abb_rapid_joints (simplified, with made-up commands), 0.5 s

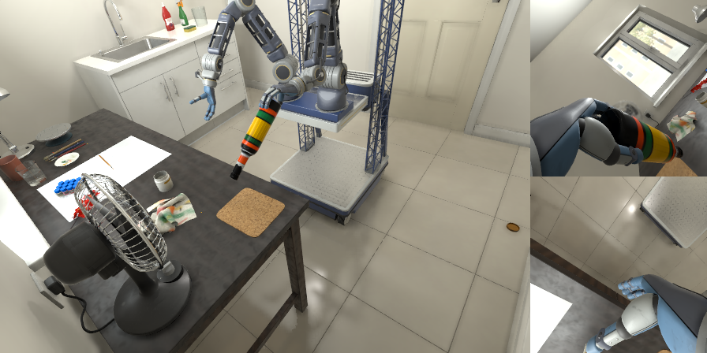R joints 67 25 61 120 143 -20 34, 698 -259 892, 91 -14 -38, -34 24 -91, 81, tips 13 -10 103, 18 89 104, 3 89 105, -11 89 102. L joints 7 8 -12 135 -36 -56 23, 702 179 997, 75 -14 -65, -64 11 -76, 56, tips 12 -6 105, 18 -74 106, 3 -75 105, -11 -72 103. Torso joints 378. Camera 1367 811 1457, -53 -56 -64, -64 76 -14
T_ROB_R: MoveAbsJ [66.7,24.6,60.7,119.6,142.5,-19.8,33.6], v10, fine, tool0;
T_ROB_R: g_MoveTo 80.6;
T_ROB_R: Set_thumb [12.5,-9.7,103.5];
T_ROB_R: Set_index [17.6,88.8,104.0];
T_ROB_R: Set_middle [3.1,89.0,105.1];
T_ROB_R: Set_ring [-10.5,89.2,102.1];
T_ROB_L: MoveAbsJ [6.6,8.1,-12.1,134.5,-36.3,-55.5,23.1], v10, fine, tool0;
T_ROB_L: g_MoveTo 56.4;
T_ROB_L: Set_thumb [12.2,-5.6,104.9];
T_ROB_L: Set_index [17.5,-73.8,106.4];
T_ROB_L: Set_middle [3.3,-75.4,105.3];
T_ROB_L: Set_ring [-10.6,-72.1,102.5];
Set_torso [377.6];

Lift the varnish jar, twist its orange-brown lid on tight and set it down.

T_ROB_R: MoveAbsJ [66.7,24.6,60.6,119.6,142.5,-19.7,33.6], v10, fine, tool0;
T_ROB_R: Set_thumb [12.6,-9.4,103.5];
T_ROB_R: Set_index [17.8,88.7,103.9];
T_ROB_R: Set_middle [3.2,88.9,105.1];
T_ROB_R: Set_ring [-10.6,89.0,102.2];
T_ROB_L: MoveAbsJ [10.3,3.4,-17.1,138.5,-23.1,-47.4,16.0], v300, fine, tool0;
T_ROB_L: g_MoveTo 41.5;
T_ROB_L: Set_thumb [14.2,-47.4,94.1];
T_ROB_L: Set_index [16.5,-53.1,104.6];
T_ROB_L: Set_middle [4.1,-57.2,102.1];
T_ROB_L: Set_ring [-9.9,-68.1,102.4];
